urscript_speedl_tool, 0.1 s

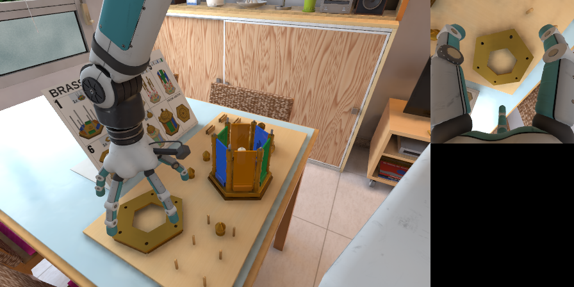R -159 389 364, 1 100 0, -85 1 -52, 158, tips 0 -97 142, 92 -30 142, 56 77 143, -56 77 143, -91 -29 143. Camera 488, -1 58 82, 100 1 0

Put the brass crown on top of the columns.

speedl(in_tool([-0.001, 0.004, 0.121, 0.00, 0.00, 0.00]), a=5)
rq_move(0)
set_thumb([0.000, 0.032, 0.016])
set_index([-0.066, 0.013, 0.020])
set_middle([-0.033, -0.048, 0.023])
set_ring([0.025, -0.043, 0.030])
set_little([0.051, 0.024, 0.013])
